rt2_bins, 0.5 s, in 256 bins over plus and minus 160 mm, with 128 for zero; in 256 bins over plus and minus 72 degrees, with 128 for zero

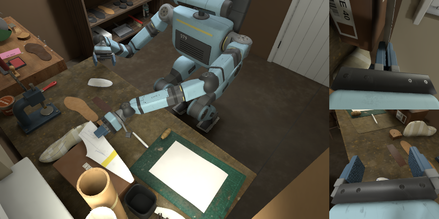R 649 -226 164, 45 86 -23, 88 -38 30, 94. L 966 135 134, 97 -5 -22, 22 -1 98, 2. Camera 1179 749 985, -47 -45 -76, -69 73 0

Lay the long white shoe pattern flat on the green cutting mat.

0 128 128 128 128 128 128 0 109 127 159 128 123 133 255
